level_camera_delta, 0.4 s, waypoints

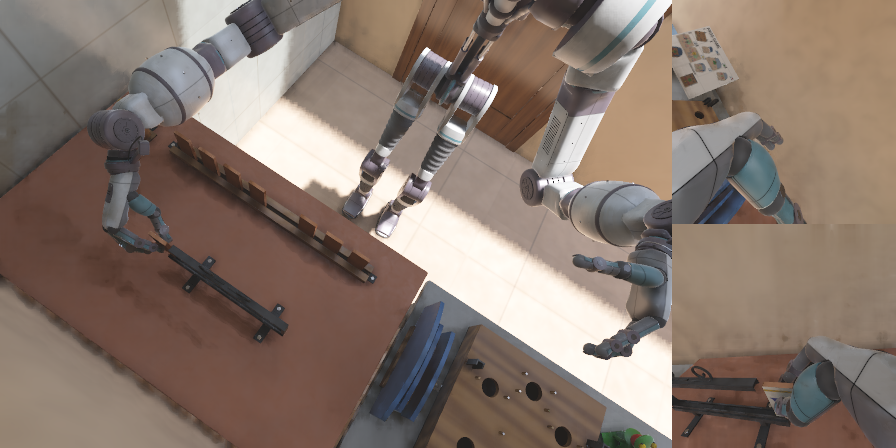R -276 845 256, 58 72 -39, -59 4 -80, 4, tips 22 44 153, 30 67 155, 6 69 155. L 510 544 90, -99 7 -11, -12 -16 98, 119, tips 21 13 152, 30 -130 154, 6 -130 154. Base. Camera 977, 14 92 35, 99 -15 0

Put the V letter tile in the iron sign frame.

R509502495500500500496t503521492i499485494m500493497 L500500500 B500500500
